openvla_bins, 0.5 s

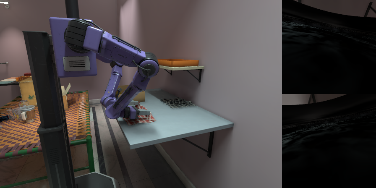R 40 112 918, 91 6 40, -38 -24 90, 3. L -35 65 1100, 91 7 40, -38 -24 90, 2. Base. Camera 1191, -1 -97 -26

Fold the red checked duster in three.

109 131 119 128 128 128 48 108 130 122 128 128 128 47 128 128 128
